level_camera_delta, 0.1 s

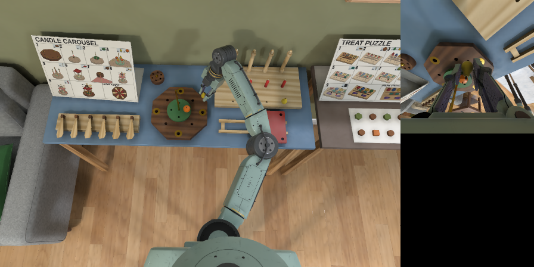R 19 1120 583, -28 95 -14, 67 9 -74, 25. Base. Camera 1236, 0 94 33, 100 0 0

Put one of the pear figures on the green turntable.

R437507495500475500492
